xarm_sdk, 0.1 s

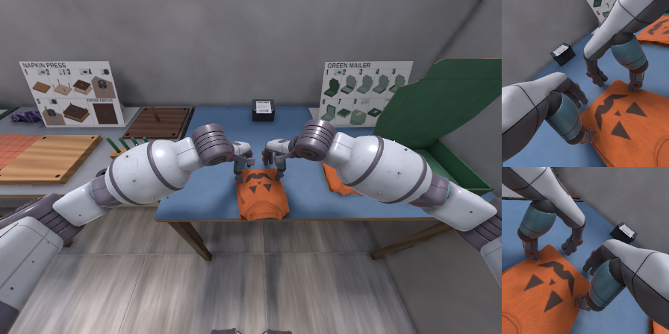R 639 -84 844, -5 7 -100, 92 38 -2, 62, tips 21 17 153, 30 99 155, 5 99 155. L 629 28 843, -4 -7 -100, -96 28 2, 62, tips 21 -17 153, 30 -99 155, 6 -99 154. Base. Head 0 50. Camera 224 0 1350, 64 0 -77, 0 -100 0
right.set_servo_cartesian([638.7, -84.3, 843.8, -179.0, -4.5, 112.5])
right.set_gripper_position(442)
right.move_thumb(21.4, 16.7, 153.4)
right.move_index(29.8, 98.8, 154.8)
right.move_middle(5.4, 99.1, 154.7)
left.set_servo_cartesian([628.8, 28.2, 843.4, 178.9, -4.5, -105.9])
left.set_gripper_position(439)
left.move_thumb(21.0, -17.1, 153.1)
left.move_index(29.7, -99.0, 154.7)
left.move_middle(5.9, -99.0, 154.2)
base.move(0.0, 0.0, 0.0)
head.move(0.1, 50.1)

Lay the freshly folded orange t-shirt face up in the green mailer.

right.set_servo_cartesian([637.6, -84.6, 837.8, -179.2, -6.5, 110.5])
right.set_gripper_position(444)
right.move_thumb(21.6, 16.4, 153.4)
right.move_index(29.7, 99.0, 154.9)
left.set_servo_cartesian([628.8, 26.5, 837.5, 179.5, -6.4, -104.0])
left.move_thumb(21.1, -16.8, 153.1)
left.move_index(29.7, -99.2, 154.8)
left.move_middle(6.0, -99.1, 154.2)
base.move(0.0, -0.1, 0.0)
